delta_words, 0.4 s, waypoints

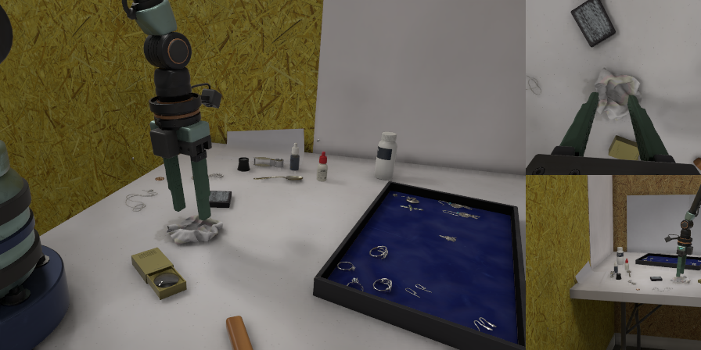R -106 257 537, 7 99 8, 82 -2 -57, 43. Camera 1038, 1 35 94, 100 -2 0

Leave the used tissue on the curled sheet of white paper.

R right 6 down 7 near 4 cw 1
